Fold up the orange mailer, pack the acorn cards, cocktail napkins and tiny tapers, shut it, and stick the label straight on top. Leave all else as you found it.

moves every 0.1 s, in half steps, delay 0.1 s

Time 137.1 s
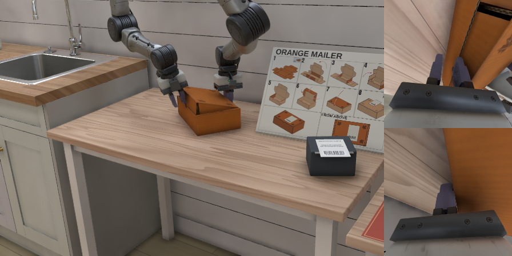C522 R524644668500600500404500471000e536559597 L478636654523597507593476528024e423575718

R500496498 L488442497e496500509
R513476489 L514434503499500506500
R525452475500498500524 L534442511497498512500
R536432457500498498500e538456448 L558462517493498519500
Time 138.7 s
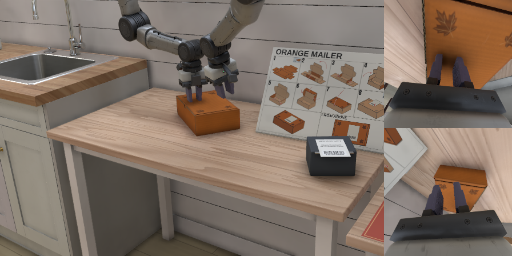C522 R519618616517595526416527453024e536524547 L492634659500600500595500530024e436574717

R491508454523476481500 L452474558
R491508452523476481500 L439484571
R489508452523476481500 L436488573
R490508450523476481500 L436488573
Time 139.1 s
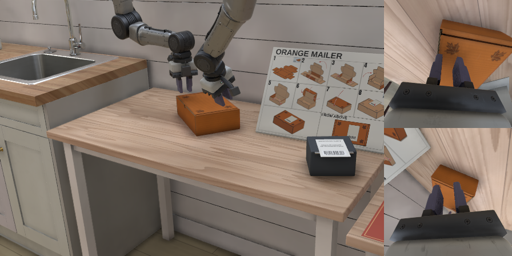C522 R517620606523587544430546446024e532518540 L482629671500600500595500530024e427574728

R490508452521476481500 L436488573
R489508452522476479500 L436488573
R489506452524476479500 L438490573
R488506451523476481500 L438490573
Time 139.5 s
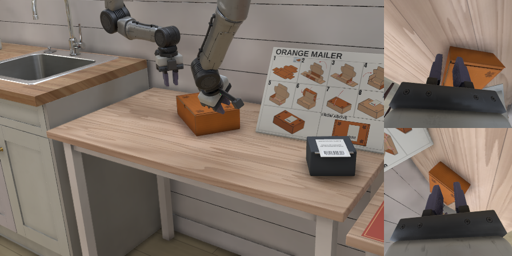C522 R515622596525575561447564444024e527516536 L469626686500600500595500530024e414570742

R488506451523476481500 L439490569
R487506453523476481500 L450490558
R488506451523476481500 L463492542
R488506450523476481500 L482496522
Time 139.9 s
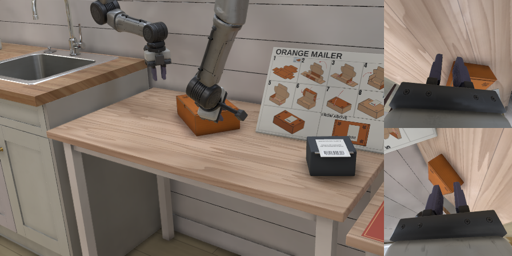C522 R512623585523560577466579448024e525518536 L458624699500600500595500530024e402562755

R486506449523476481500
R486506451523478481500 L500500500
R486506451521478483500
R486504457518480484500
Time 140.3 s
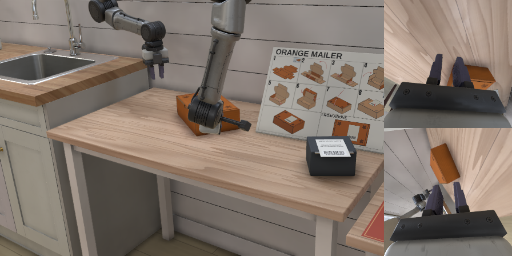C522 R510625574516543589486590459024e521524538 L456624701500600500595500530024e400560758

R490504466516484487500
R494502482
R500502494502498499500
hold
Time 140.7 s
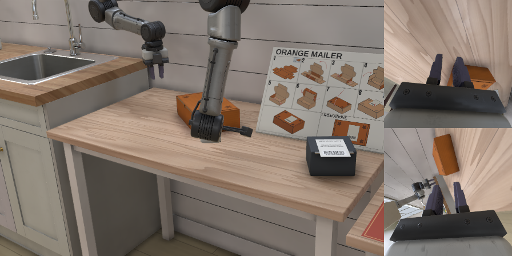C522 R508625569510534593496594466024e518530540 L456624701500600500595500530024e400560758

hold
hold
B502495500
B506487500
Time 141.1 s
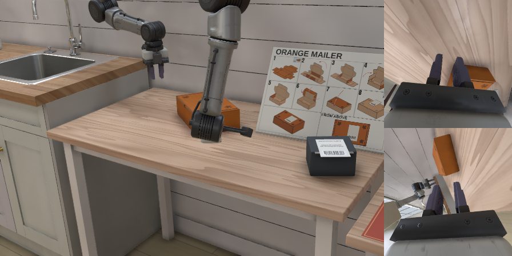C522 R508625569510534593496594466024e518530540 L456624701500600500595500530024e400560758

R502498499 B510476500
B513466500
B516458500
B520451500
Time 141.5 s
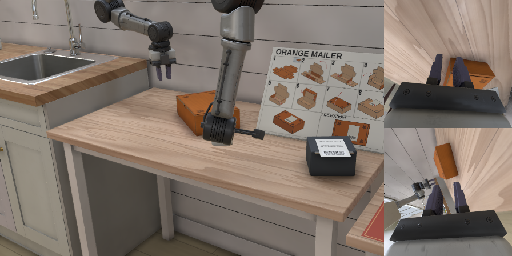C522 R517625562510534593496594466024e525530534 L465624694500600500595500530024e407560752

B523445500
B524440500
B525437500
B526435500
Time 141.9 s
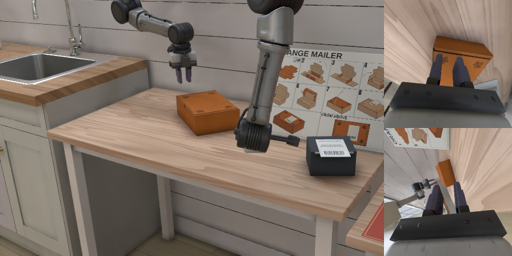C522 R538625547510534593496594466024e545530520 L486624680500600500595500530024e427560739

B526434499
B526436499
B525439500
B523444500
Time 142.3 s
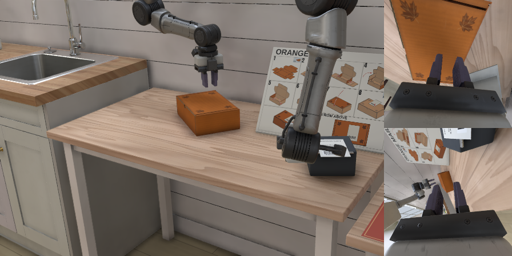C522 R562625530510534593496594466024e569530503 L510624662500600500595500530024e451560722

B520450500
B517457500
B514464500
B511473500
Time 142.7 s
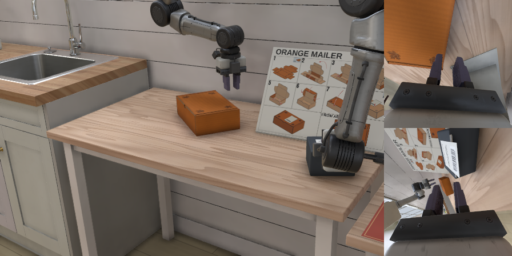C522 R580625517510534593496594466024e588530490 L528624650500600500595500530024e470560708

B507483500
hold
hold
hold
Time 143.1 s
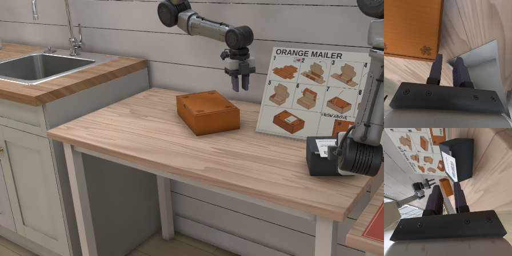C522 R585625513510534593496594466024e595530485 L534624646500600500595500530024e477560703

hold
hold
hold
R500500500
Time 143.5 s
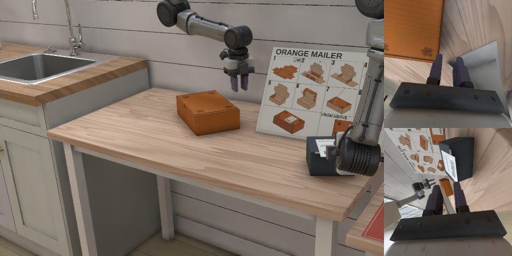C522 R585625514510534593496594466024e595530485 L533624646500600500595500530024e477560703

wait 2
R501520519
R503540538
R503552552
R503550554500500500490
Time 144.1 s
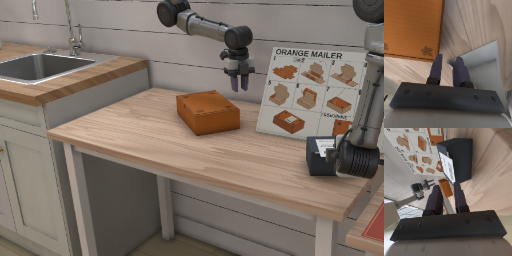C522 R585629517510534593496594466024e594534487 L533624646500600500595500530024e477560703

R504534550
R505516547
R504504540
R504500534
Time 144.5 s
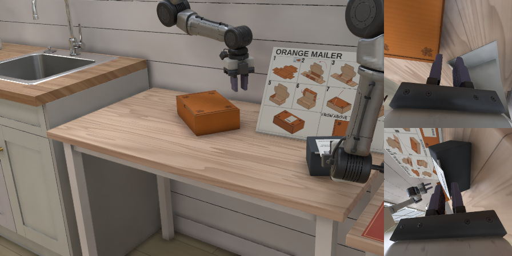C522 R586636528510534594496594466014e593540492 L533624646500600500595500530024e477560703

R502500523
hold
hold
R499500498500498500486
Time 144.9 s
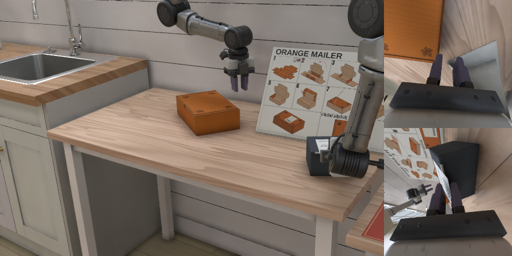C522 R587637533510534593496594466014e594540492 L533624646500600500595500530024e477560703

hold
R500500500500500500500
hold
hold
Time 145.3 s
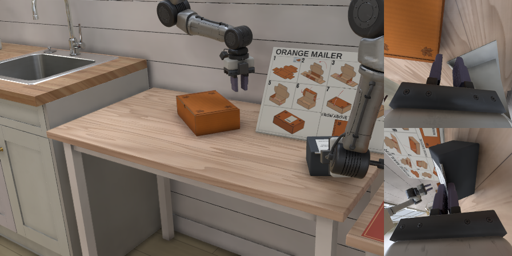C522 R587636533509534594496594466004e594540492 L533624646500600500595500530024e477560703

hold
hold
hold
R499508496
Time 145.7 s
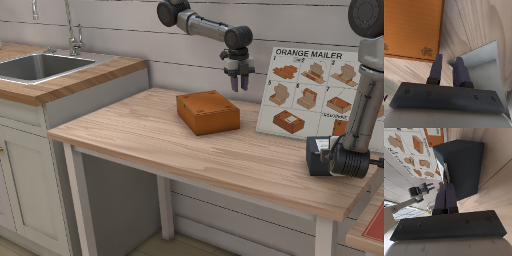C522 R587635533509531595497595469000e594540492 L533624646500600500595500530024e477560703

R499492489
R498468483
R499440473
R498422475
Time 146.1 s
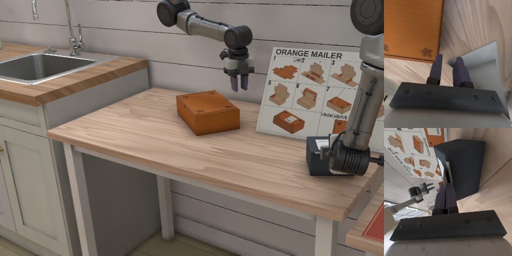C522 R586631531509534594496594467000e597533488 L533624646500600500595500530024e477560703

R493416488498504500500
R483418504500510500500
R466440535500520500500
R452468568502530500500
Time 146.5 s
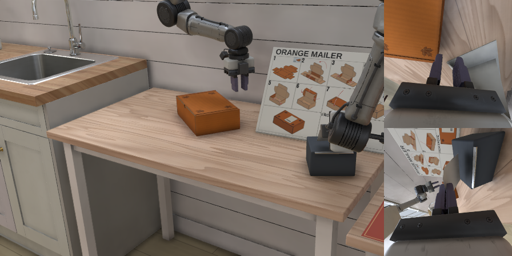C522 R584614530514535593495594465000e600519481 L533624646500600500595500530024e477560703

R441488588502536500500
R440498590500536500500
R441500586500536500500
R444500585500536500500
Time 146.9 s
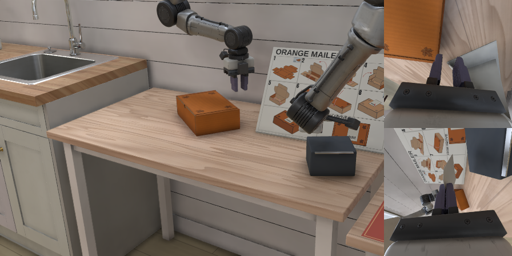C522 R572612547537535586486594468000e590528482 L533624646500600500595500530024e477560703

R441500586500536500500
R441500586500536500500
R441500586500536500500
R442500584500536500500
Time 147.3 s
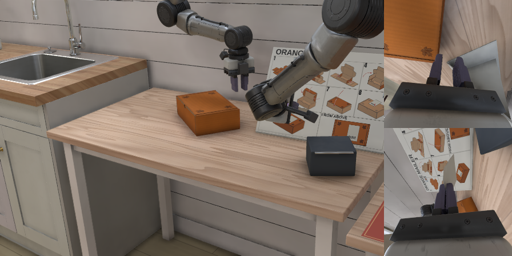C522 R562611563556535576479594472000e576538485 L533624646500600500595500530024e477560703

R442500584500536500500
R440500584500536500500
R440500584500536500500
R440500584500536500500
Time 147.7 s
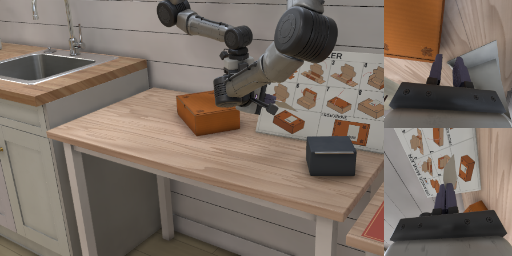C522 R549611581573535558473594478000e554551497 L533624646500600500595500530024e477560703

R440500584500534500500
R440498582500534500500
R450498568500530500500
R462500552500522500500
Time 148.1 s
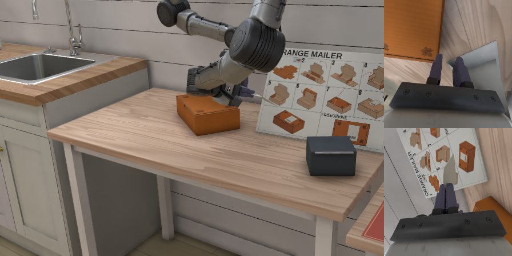C522 R535611600587535535468594487000e527559521 L533624646500600500595500530024e477560703

R481500528500512500500
R494500509
hold
hold
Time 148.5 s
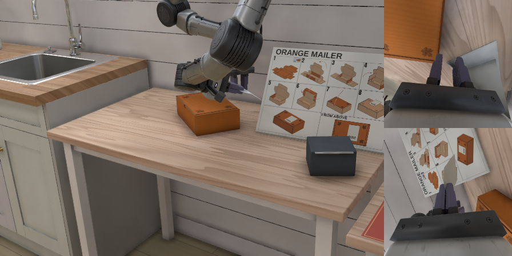C522 R531611605590534528467594490000e523559526 L533624646500600500595500530024e477560703

B500501500
B498506500
B494516500
B489528500
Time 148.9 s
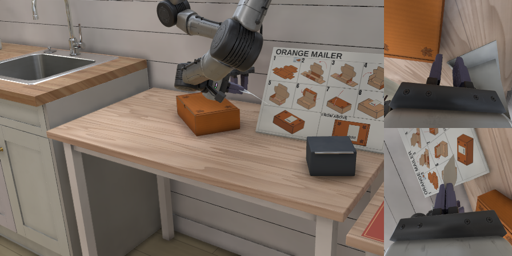C522 R531611605590534528467594489000e522559527 L533624647500600500595500530024e476560704

B484538500
B480547500
B478555500
B477560500
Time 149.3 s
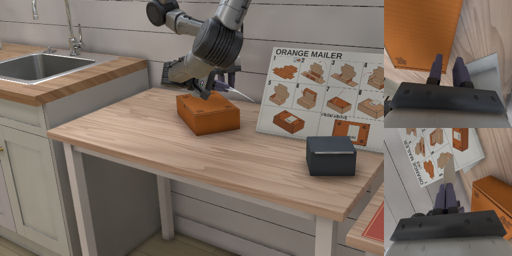C522 R518611614589535528467594489000e509559536 L520624656500600500595500530024e463560713

B475562500
B474562500
B475561500
B478556500
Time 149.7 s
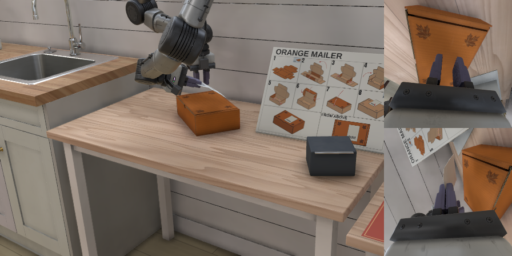C522 R495611631589535528467594490000e487559552 L497624672500600500595500530024e441560729

B480550500
B483541500
B487531500
B492520500
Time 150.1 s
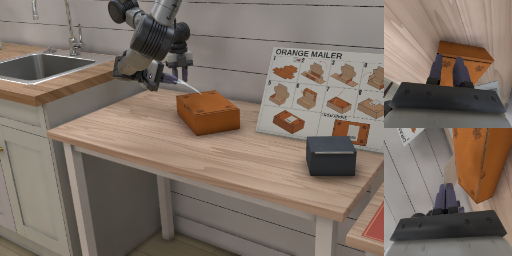C522 R476611644589535528467594490000e468559565 L478624686500600500595500530024e422560742

B497509500
hold
hold
hold
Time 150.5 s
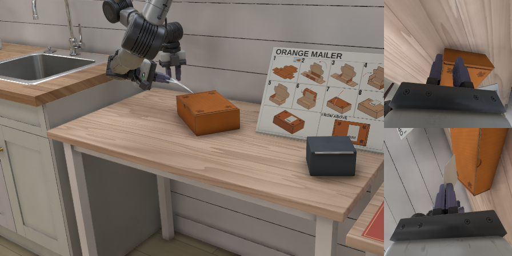C522 R472611648589535528467594490000e463559569 L473624689500600500595500530024e417560746

hold
hold
hold
R525508506 L518502492
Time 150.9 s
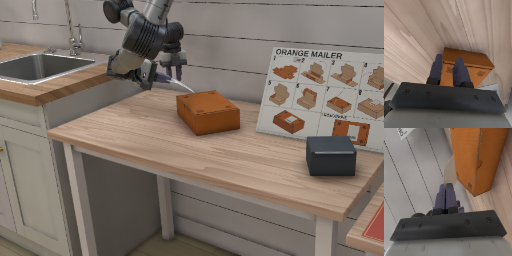C522 R472611647589535528467594490000e463559568 L474624689500600500595500530024e418560745

R552518513 L537502483
R576524517 L562504474
R578526518 L571506471
R578526520 L574506469
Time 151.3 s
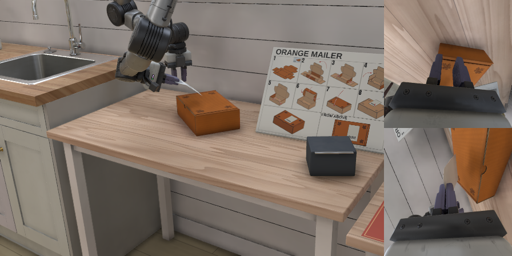C522 R481614650590534528467594489000e468562569 L481624686500600500595500530024e423563742

R574526519 L574504469
R556528514 L574506467
R531532508 L573506463
R506534501 L563510454
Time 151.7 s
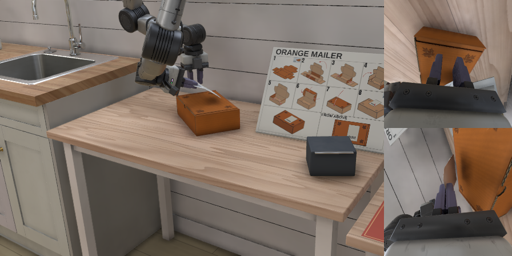C522 R496620653590534528467594490000e475566571 L496626679500600500595500530024e436569734

R492534498 L551514445
R485534494 L535520437
R485534494 L524520438
R488534497 L514520452
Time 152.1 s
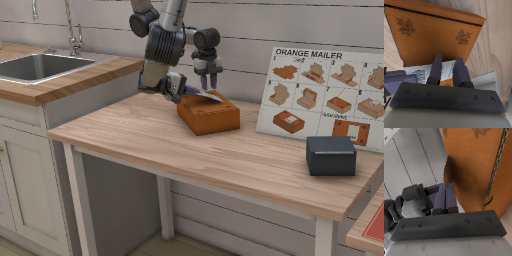C522 R496627653590534528467594490000e476567575 L507629668500600500595500530024e448572723

R492532498 L510518469
R496522501 L504520484
R498508501500500500514 L502522490
L500524494
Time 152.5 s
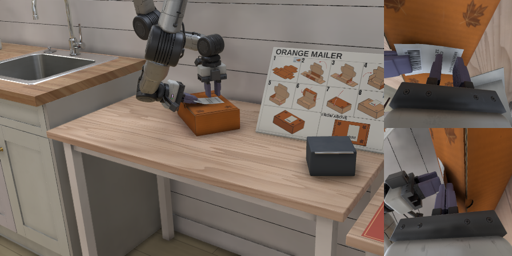C522 R494633653590534528467594490000e476568579 L510633661500600500595500530024e451573716

R500498500 L501522496
R500498500 L500514500
R498496500
R500494498
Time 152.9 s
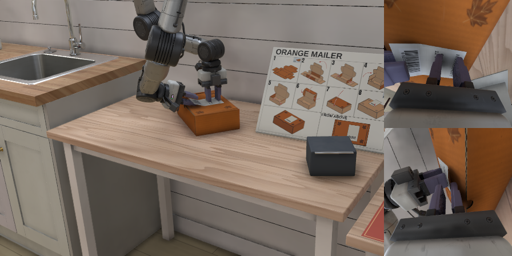C522 R494633653590534528467594490014e476568579 L510636660500600500595500530024e452574714

R500494498
R500494498
R496494499
R481496493
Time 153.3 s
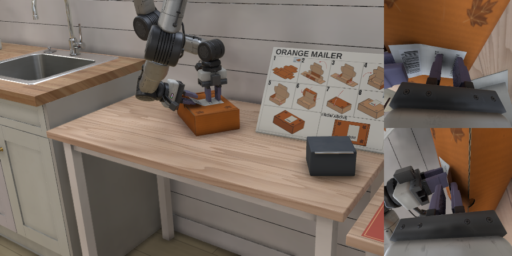C522 R494632653590534528467594490014e475568578 L510636660500600500595500530024e452574714

R462494488500500500540 L498502500
R447484482500500500540 L490490498
R439470480500500500540 L477476492
R434456477500500500540 L452478484
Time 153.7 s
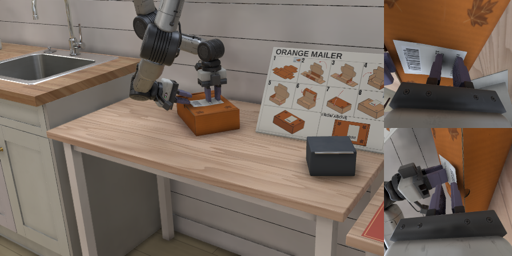C522 R485629650589534528467594489022e470565576 L509635659500600500595500530024e450574715

R435450479500500500533 L435490479
R445458482 L440506483
R460468488 L462514488
R481482493 L483522496
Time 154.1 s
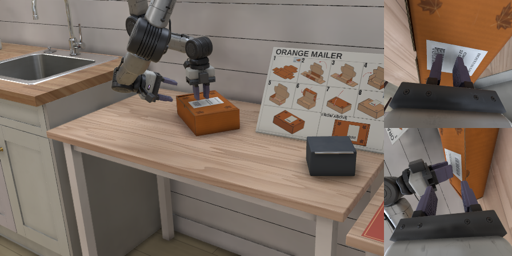C522 R474621646589535528467594489054e465562572 L498633656500600500595500530024e443574715

L492524498
L498516500
L500504500
L500482502
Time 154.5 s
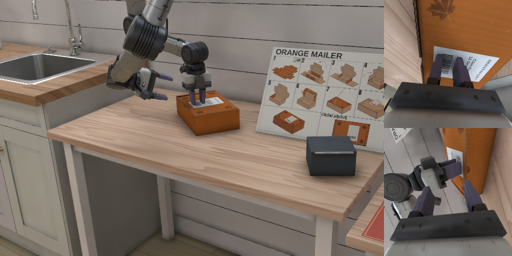C522 R471619645589534528467594489060e463560571 L496637655500600500595500530024e441574714

L498460508500500500536
L495442528
L490440549
L485450568
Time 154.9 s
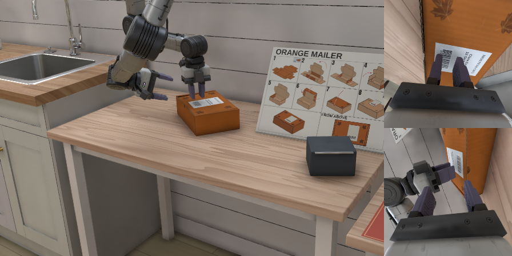C522 R471619645590534528467594489060e463560571 L495630657500600500595500530024e440574717

L484460579
L483466582
L484468580
L485474566
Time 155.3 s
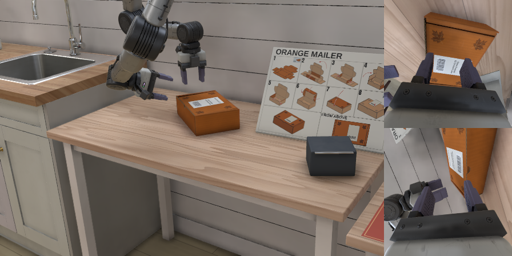C522 R471619645589534528467594489060e464560571 L492620673500600500595500530059e434570731

L490482549
L496490524
L498496508
hold
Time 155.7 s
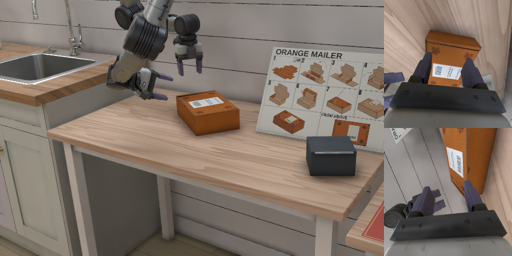C522 R471619645589534528467594490060e463560571 L490616683500600500595500530060e430566740

hold
hold
hold
hold
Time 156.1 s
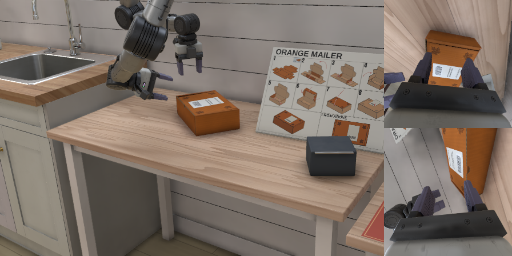C522 R471619645590534528467594489060e463560571 L489616683500600500595500530060e430566740

hold
hold
hold
hold
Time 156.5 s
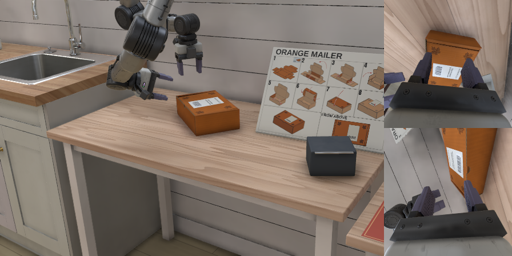C522 R471619645590534528467594489060e463560571 L489616683500600500595500530060e430566740

done
